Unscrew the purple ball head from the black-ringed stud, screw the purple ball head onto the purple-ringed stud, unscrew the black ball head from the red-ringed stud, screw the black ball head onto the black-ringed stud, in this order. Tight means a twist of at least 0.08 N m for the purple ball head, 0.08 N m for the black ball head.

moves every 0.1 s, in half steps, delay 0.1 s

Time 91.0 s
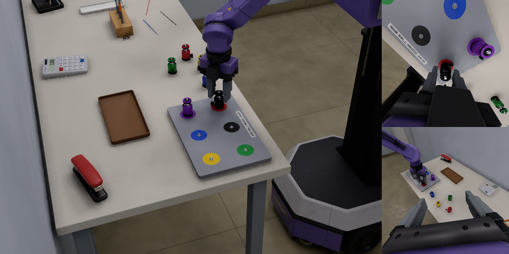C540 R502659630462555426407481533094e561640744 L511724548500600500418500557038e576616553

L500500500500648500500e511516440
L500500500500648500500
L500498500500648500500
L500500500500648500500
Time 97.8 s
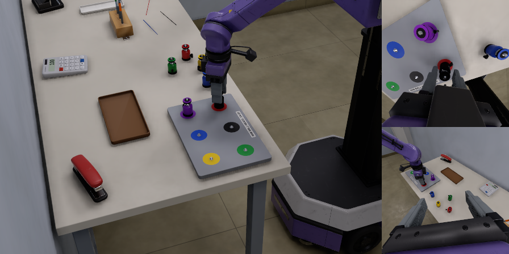C540 R502659630462555426407481533094e561640744 L510723548500600500539500592038e579620540

L500500500500648500500
L500500500500646500500
L500498500501646502500
L500500500501648502500e510538458
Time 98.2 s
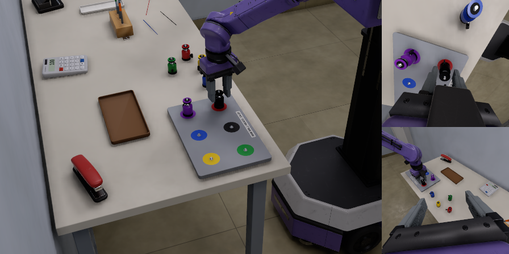C540 R502659629462555426407481533094e561640744 L510723548500600500594500533038e580625532

L500502497501648502500
L502504499500648500500
L500504497498648501500
L500504500498648501500
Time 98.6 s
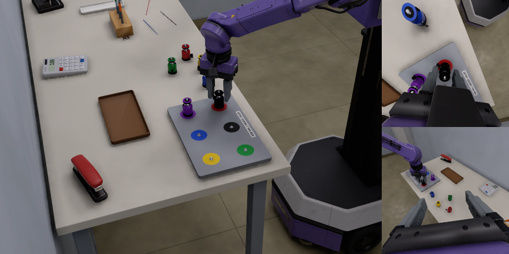C540 R502659629462556426407481533094e561640744 L511724548500600500582500443038e582632525

L500502500500640500500e508538475
L500502500500600500500
L500502500500556500500
hold
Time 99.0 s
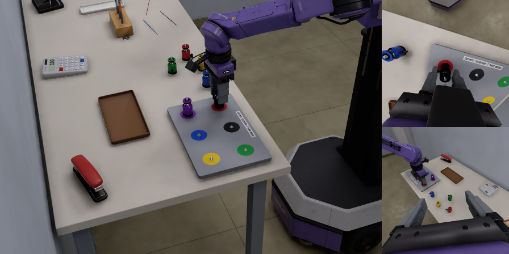C540 R502659629462556426407481533094e561640744 L510724548500600500532500405038e583637522

L501500502500506500462
hold
hold
hold
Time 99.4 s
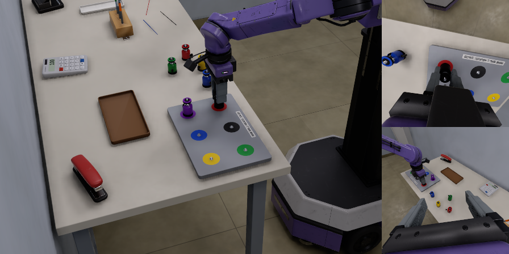C540 R502659630462556426407481533094e561640744 L511724548500600500530500404027e583637522

L500498500501492502500
L500498500500454500500
L500498500500410500500
L500498500500374500500
L500498500500360500500e492470522
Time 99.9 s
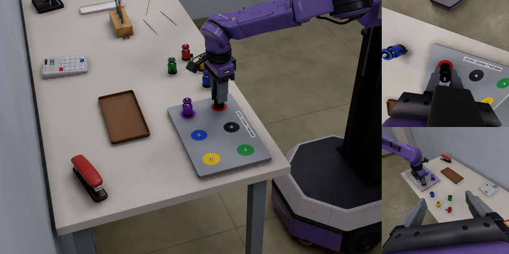C540 R502659629462556426407481533094e561640744 L511724548500600500548500412027e583635523

L500498500500356500500
L500498500500356500500
L502498499500356500500
L502500499500354500500
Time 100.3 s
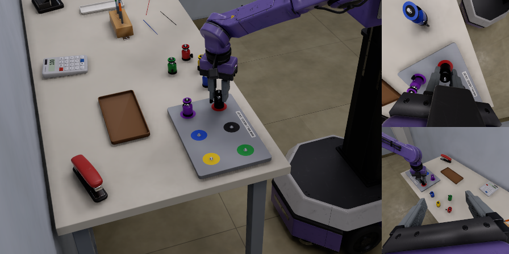C540 R502659629462556426407481533094e561640744 L510724548500600500596500473027e582630527

L502500499500354500500e490468536
L502500499499354498500
L502500499499356498500
L503500500499356498500
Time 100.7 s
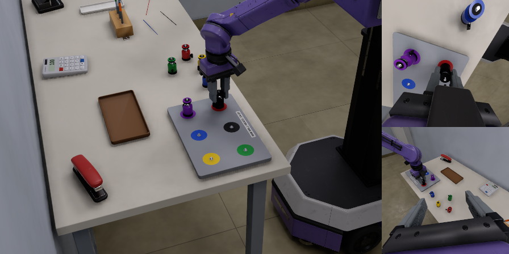C540 R502659630462556426407481533094e561640744 L510724548500600500580500561027e580623535

L503500500499354498500e489474547
L504500499499354498500
L504500499500354500500
L504500499500356500500
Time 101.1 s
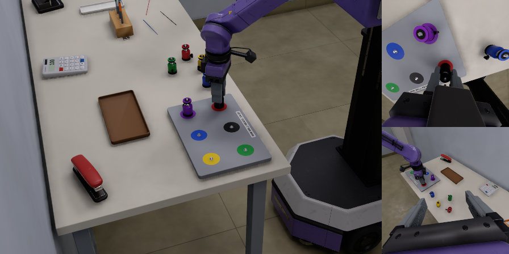C540 R502659629462556426407481533094e561640744 L510724548500600500510500600027e578619542

L503500500502356499500
L503500500502356499500
L504500502502354499500e492490548
L504500502500354500500
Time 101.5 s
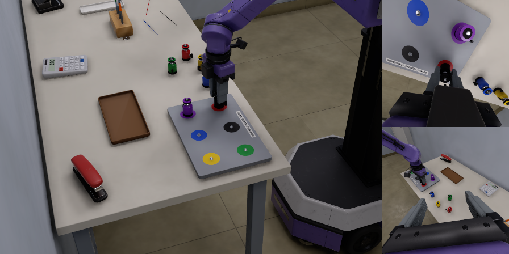C540 R502659630462556426407481533094e561640744 L510724548500600500442500582027e577617549

L504500502500354500500
L504500502500356500500
L504500502500356500500
L503500500500364500500
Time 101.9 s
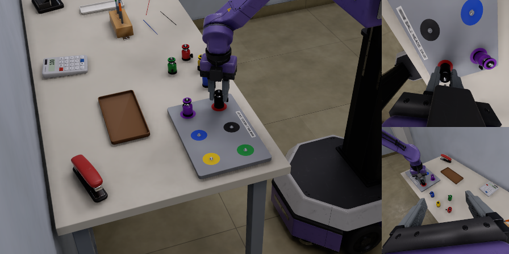C540 R502659629462556426407481533094e561640744 L510724548500600500401500513027e575616557

L501500502500400500500
hold
L501500502
hold
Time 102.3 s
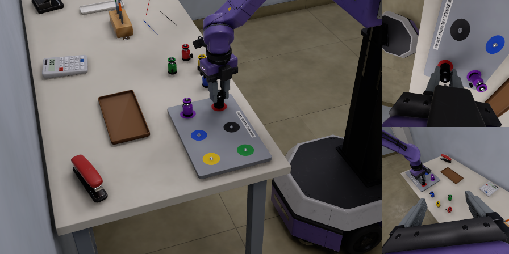C540 R502659630462556426407481533094e561640744 L510724548500600500412500452027e574616564

hold
hold
L501498502500536500511
L501496502500574500500
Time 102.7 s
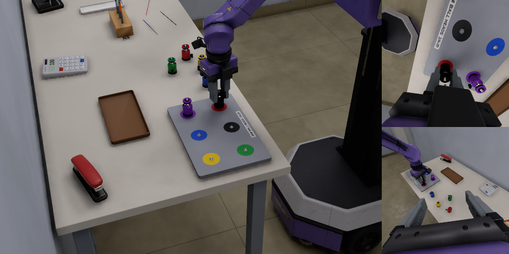C540 R502659629462556426407481533094e561640744 L510724548500600500411500454032e574616563

L501496502500612500500
L500494500500632500500
L500496500500642500500e509500444
L500496500500646500500
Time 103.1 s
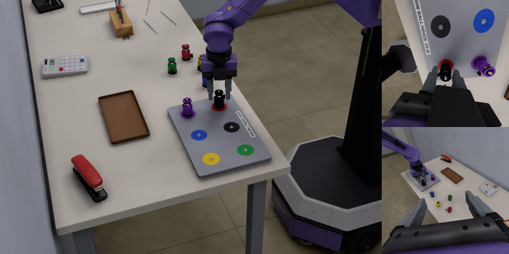C540 R502659630462555426407481533094e561640744 L511723548500600500400500510038e575616559

L500498500500648500500
L500498500500648500500
L500500500500648500500
L500500500500648500500
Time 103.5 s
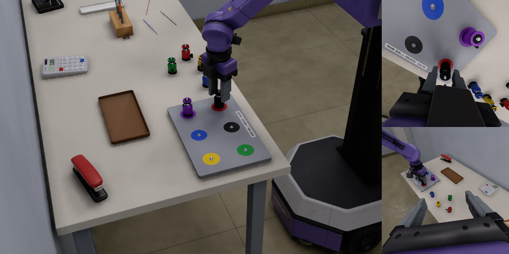C540 R502659630462555426407481533094e561640744 L510723548500600500440500580038e577616550

L500500500500648500500
L499500498500646500500e509524447
L502500499500646500500
L500500500500646500500
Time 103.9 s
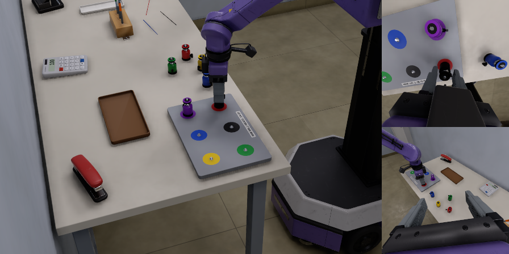C540 R502659630462555426407481533094e561640744 L510723548500600500519500598038e578619542

L500500500500648500500
L500500500498648501500e511532453
L500500500498648501500
L500500500500648500500
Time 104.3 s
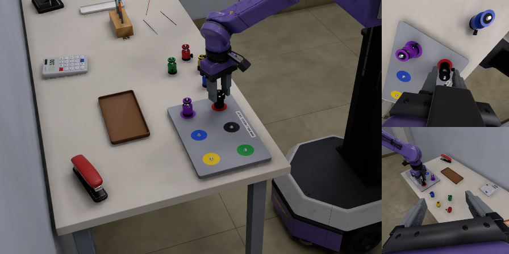C540 R502659630462555426407481533094e561640744 L511723548500600500586500552038e580623534

L500500500500648500500
L500502500500648500500
L500502500501648502500e511538466
L500504500500648500500
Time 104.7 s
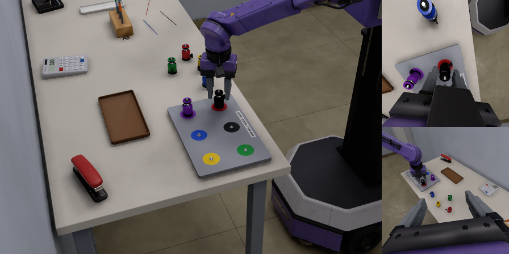C540 R502659630462555426407481533094e561640744 L511723548500600500592500461038e582630526

L499504498500648500500
L499502498500640500500
L500502500500600500500
L500500500501556502500
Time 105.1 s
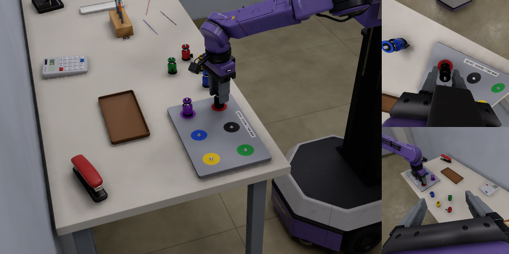C540 R502659629462556426407481533094e561640744 L510724548500600500539500408038e583636523

hold
L502500499500506500462
L500500500500500500500
hold
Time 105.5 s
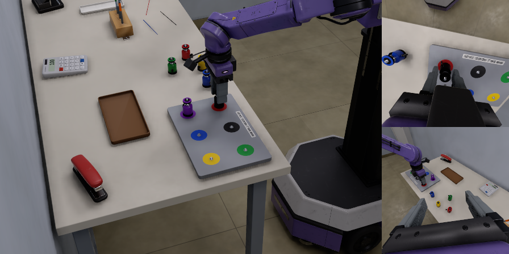C540 R502659629462555426407481533094e561640744 L510724548500600500530500405027e583636522

hold
L500500500500492500500
L500500500500454500500e501494502
L500500500500410500500
L500500500500376500500
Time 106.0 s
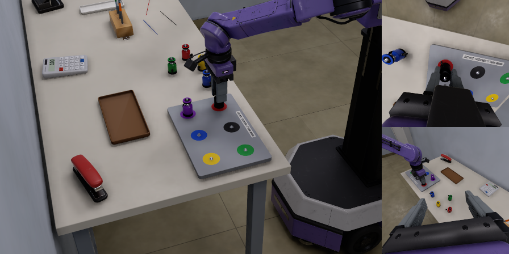C540 R502659629462556426407481533094e561640744 L510724548500600500536500407027e583636522

L500500500500360500500e492470522
L500500500500356500500
L500500500500356500500
L502500499500356500500
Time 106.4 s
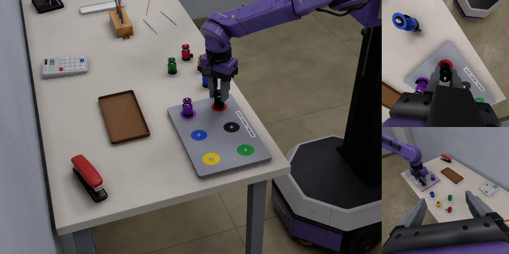C540 R502659630462555426407481533094e561640744 L510724548500600500589500454027e582631525

L502500499500354500500e491468533
L502500499500354500500
L502500499499354498500
L502500499499356498500
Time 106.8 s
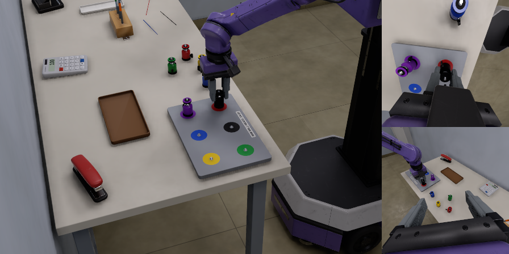C540 R502659630462556426407481533094e561640744 L510724548499600500590500543027e580625532

L503500500500356497500
L503500500502356499500e490474544
L503500500502354499500
L503500500500354500500
